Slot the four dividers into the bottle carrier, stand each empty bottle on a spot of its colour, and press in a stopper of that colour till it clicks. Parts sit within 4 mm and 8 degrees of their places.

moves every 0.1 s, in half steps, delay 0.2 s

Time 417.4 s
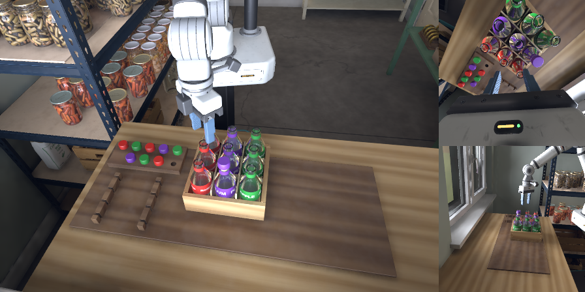C547 R484624376500600499557499418048e489512452

R439550571
R441558568
R445564564
R452574559
R459580549
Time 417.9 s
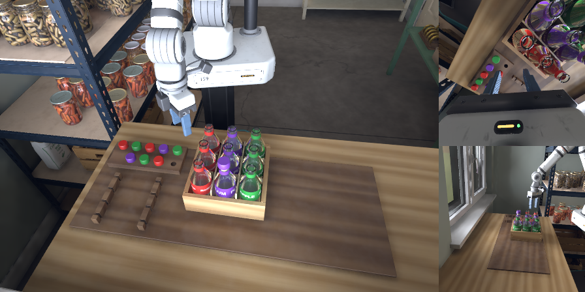C547 R469638395500600499557500418048e482511456

R470586537
R480580525
R489564514
R496542505
R499524502500500500500
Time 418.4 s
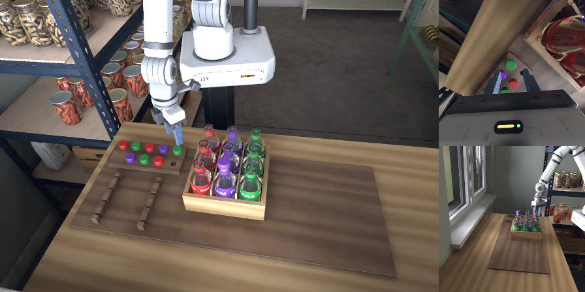C547 R462660404500600500557500418048e475518445

R500512500
R500504500
hold
hold
R502516501
R502532501
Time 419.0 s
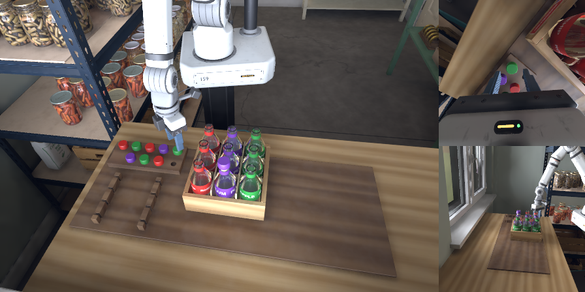C547 R462662404500600500557500418048e474520443

R500542500
R500540500
R499524502
R500508500
hold
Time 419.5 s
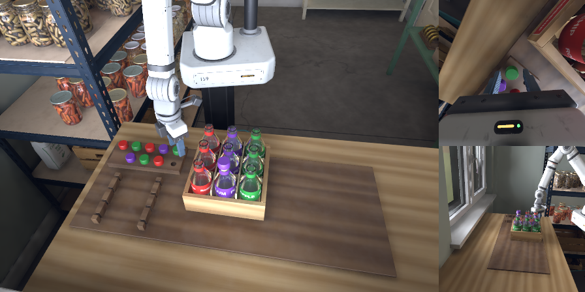C547 R462671404500600500557500418048e472525436

hold
R500500500500500500460
R499500502500500500460
R499500502500500500460
R500500500500500500460
R500498500500500500464
